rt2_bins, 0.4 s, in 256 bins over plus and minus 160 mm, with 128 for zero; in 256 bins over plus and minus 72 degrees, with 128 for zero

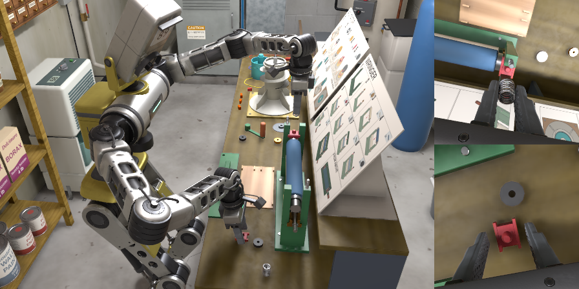R 412 -190 26, 21 1 -98, 3 -100 0, 48. L 535 127 289, 0 0 -100, -8 100 0, 21. Base. Camera 551 -1046 949, -19 80 -57, 98 21 -3

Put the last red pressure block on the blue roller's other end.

0 128 128 127 128 128 128 143 128 128 128 128 128 128 212 128 128 128
